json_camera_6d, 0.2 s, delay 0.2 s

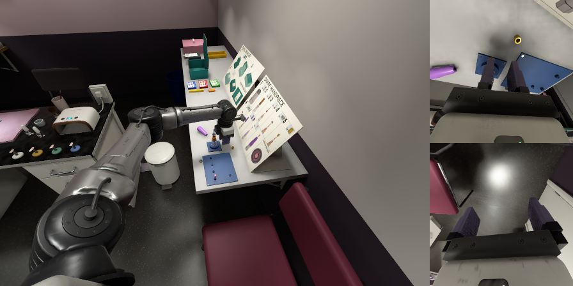R 443 702 213, 0 70 72, 43 65 -63, 94. L 48 -18 855, 0 70 72, 34 67 -66, 28. Base. Head 65 46. Camera 662, 0 -69 -72
{"right": {"position": [0.443, 0.702, 0.213], "rotation": [0.905, -0.307, 0.296, 0.426, 0.650, -0.629], "gripper": 0.094}, "left": {"position": [0.048, -0.018, 0.855], "rotation": [0.941, -0.240, 0.238, 0.338, 0.675, -0.656], "gripper": 0.028}, "base": [0.000, 0.000, 0.000], "head": [1.132, 0.803]}

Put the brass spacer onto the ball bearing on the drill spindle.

{"right": {"position": [0.443, 0.702, 0.213], "rotation": [0.905, -0.307, 0.296, 0.426, 0.650, -0.629], "gripper": 0.094}, "left": {"position": [0.048, -0.015, 0.858], "rotation": [0.941, -0.241, 0.237, 0.338, 0.675, -0.656], "gripper": 0.028}, "base": [0.000, 0.000, 0.000], "head": [1.131, 0.803]}
